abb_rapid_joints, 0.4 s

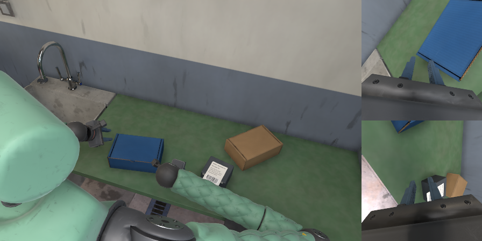R joints 39 51 -75 137 11 -92 -7, 559 -176 129, 63 -8 -77, 77 -7 63, 30. L joints 36 60 -64 128 21 -56 7, 660 205 139, 68 -26 -69, -71 -46 -53, 32. Torso joints 864. Base. Camera -113 -321 1111, 70 16 -70, 27 -96 4
T_ROB_R: MoveAbsJ [39.5,51.4,-74.6,137.2,11.3,-91.8,-6.5], vmax, fine, tool0;
T_ROB_R: g_MoveTo 30.4;
T_ROB_L: MoveAbsJ [36.2,59.5,-63.6,128.2,21.1,-55.7,7.2], vmax, fine, tool0;
T_ROB_L: g_MoveTo 32.2;
Set_torso [864.0];
Set_base [0.0,0.0,0.0];

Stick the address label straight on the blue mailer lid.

T_ROB_R: MoveAbsJ [33.7,64.5,-72.9,141.0,1.1,-86.2,1.6], vmax, fine, tool0;
T_ROB_L: MoveAbsJ [38.2,55.1,-58.8,124.9,39.4,-70.3,24.6], vmax, fine, tool0;
Set_base [0.0,-0.2,0.0];
